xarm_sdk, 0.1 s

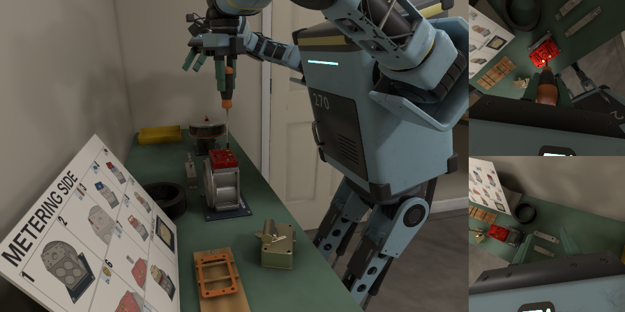R 471 -278 1214, 55 34 -77, 54 -84 0, 50. L 404 18 1183, 1 -1 -100, -75 -66 0, 29. Base. Camera 535 779 1276, -18 -92 -35, -98 20 -3
right.set_servo_cartesian([471.2, -278.1, 1213.5, 179.6, -40.0, 32.6])
right.set_gripper_position(386)
left.set_servo_cartesian([404.0, 18.5, 1183.1, -180.0, -0.8, -48.8])
left.set_gripper_position(224)
base.move(0.0, 0.0, 0.0)

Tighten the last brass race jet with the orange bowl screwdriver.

right.set_servo_cartesian([471.2, -278.1, 1213.2, 179.7, -40.0, 32.6])
left.set_servo_cartesian([404.5, 14.3, 1183.1, -180.2, -0.4, -25.3])
left.set_gripper_position(86)
base.move(0.1, 0.0, 0.0)
